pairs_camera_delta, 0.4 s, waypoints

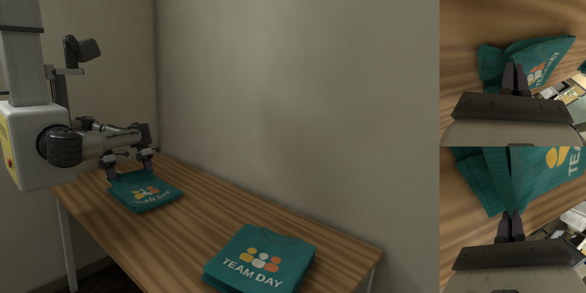R -546 152 1506, 28 96 -7, 60 -23 -76, 4. L -390 119 1636, 28 96 -7, 60 -23 -77, 4. Base. Camera 690, 3 -96 -29

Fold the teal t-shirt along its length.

R: position x=-9 y=+10 z=+13 rotation rx=-0.7 ry=+0.5 rz=-0.6 grip=+1 | L: position x=-8 y=+10 z=+12 rotation rx=-0.5 ry=+0.1 rz=-0.5 | base forward=+0 left=+0 turn_left=+0.0
